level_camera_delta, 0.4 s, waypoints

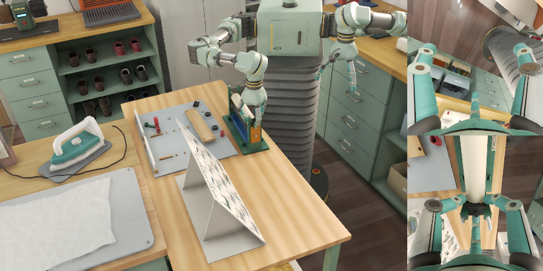R 117 834 1210, -2 100 2, 95 3 -30, 36, tips 0 -27 147, 22 13 146, -21 15 147. L 451 721 1282, 0 100 0, -97 0 23, 142, tips 0 82 147, 71 -41 147, -71 -41 147. Base. Camera 1875, -5 59 80, 100 9 0

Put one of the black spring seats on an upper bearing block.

R500501500500500500508t500497500i504502500m496502500 L500500500500500500500 B500500500
